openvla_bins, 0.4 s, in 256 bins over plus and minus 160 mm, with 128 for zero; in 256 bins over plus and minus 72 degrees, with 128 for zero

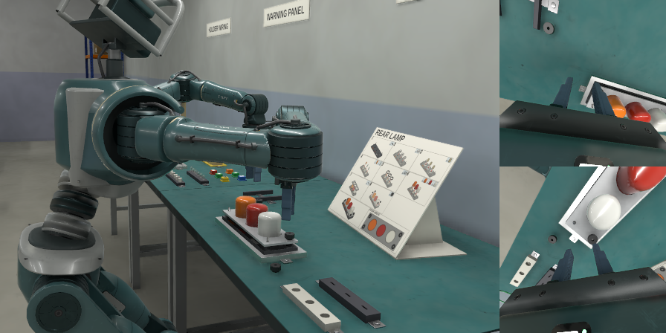R 87 103 1119, -3 98 19, 24 -18 95, 37. L 11 28 1453, -2 98 19, 46 18 -87, 37. Base. Camera 419, 2 -98 -19

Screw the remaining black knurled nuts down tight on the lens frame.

113 142 90 130 55 114 86 141 126 195 129 52 113 86 128 128 128
